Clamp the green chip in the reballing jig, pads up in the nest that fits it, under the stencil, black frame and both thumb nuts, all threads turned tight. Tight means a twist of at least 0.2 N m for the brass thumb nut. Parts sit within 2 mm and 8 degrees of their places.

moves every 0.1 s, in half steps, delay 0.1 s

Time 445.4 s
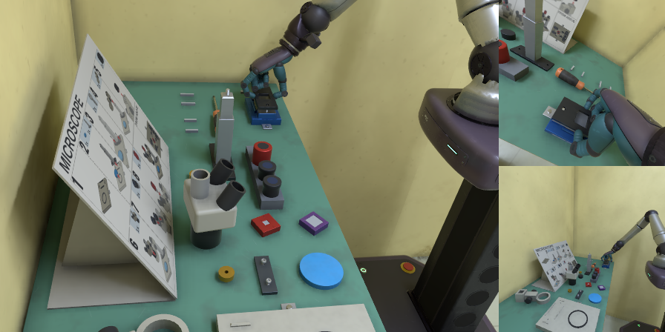C536 R521648530504598482401501484028t517518607i516577608m506545563r490543556l478542551e603531537

R501516498
R501514498t501510497i501490497
Rt500503499i500496499
R501504498t500499500i500501500
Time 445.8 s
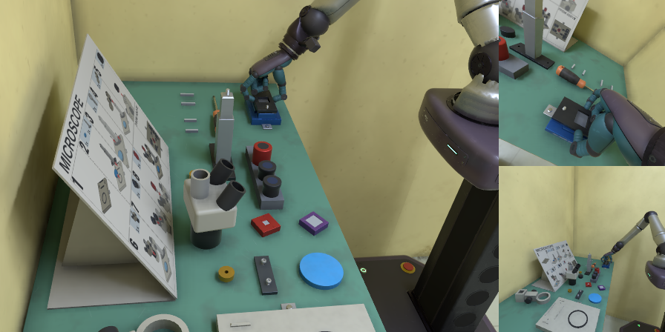C536 R521651530504598482401501484028t517518607i516578608m506545563r490543556l478542551e602533539

Rt499497502i499503503
Rt499496503i499503504
hold
Rm500500501r500500501l500500501
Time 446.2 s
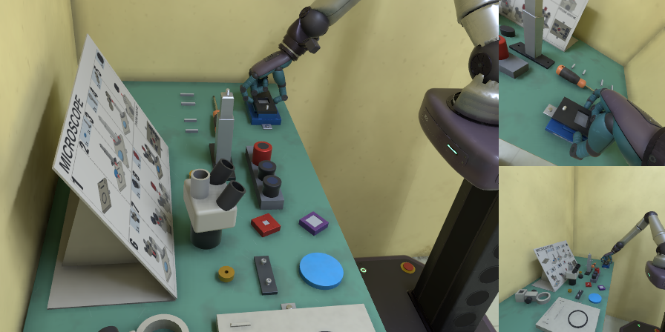C536 R521651530504598482401501484035t516513610i515581612m506545563r490543556l478542551e602533539

Rm500499505r500500503l501498503
Ri500500499m500499506r500499503l501497504
Rm500500506r500498506l500499504
Rm500500506l500499503
R503490500m500500505r500500504
